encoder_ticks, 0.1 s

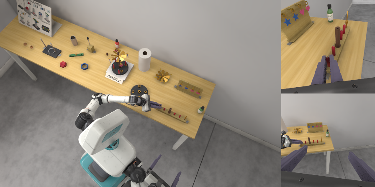R joints 98 128 -10 134 -40 90 31, 197 -336 404, 85 9 -53, 5 -99 -9, 128. L joints 42 28 -50 110 -141 61 16, 552 -8 53, 57 -56 -60, -70 -71 0, 11. Torso joints 270. Base. Camera -15 -285 1642, 31 27 -91, 68 -73 2
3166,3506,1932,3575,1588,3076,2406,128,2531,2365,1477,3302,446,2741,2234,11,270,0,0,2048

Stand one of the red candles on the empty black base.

3166,3506,1932,3575,1588,3076,2406,128,2554,2364,1488,3315,464,2771,2241,6,270,0,0,2048
